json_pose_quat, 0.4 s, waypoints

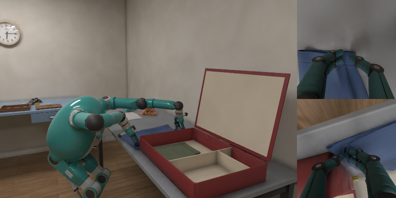R 452 -112 33, 41 30 -86, -40 91 12, 7, tips 0 -13 145, 12 12 147, -12 12 146. L 731 236 37, 6 41 -91, 63 -73 -29, 14, tips 0 17 145, 12 -15 147, -12 -15 147. Base. Camera 778 -1497 608, -17 97 -18, 98 18 0
{"right": {"position": [0.452, -0.112, 0.033], "rotation": [0.238, -0.184, 0.947, 0.110], "gripper": 0.007, "thumb": [0.000, -0.013, 0.145], "index": [0.012, 0.012, 0.147], "middle": [-0.012, 0.012, 0.146]}, "left": {"position": [0.731, 0.236, 0.037], "rotation": [0.189, -0.924, -0.319, -0.097], "gripper": 0.014, "thumb": [0.000, 0.017, 0.145], "index": [0.012, -0.015, 0.147], "middle": [-0.012, -0.015, 0.147]}, "base": [0.000, 0.000, 0.000]}

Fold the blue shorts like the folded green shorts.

{"right": {"gripper": 0.015, "thumb": [0.000, -0.016, 0.146], "index": [0.012, 0.015, 0.147], "middle": [-0.012, 0.016, 0.147]}, "left": {"position": [0.731, 0.235, 0.037], "gripper": 0.017, "thumb": [0.000, 0.018, 0.145], "index": [0.012, -0.016, 0.147], "middle": [-0.012, -0.016, 0.146]}}
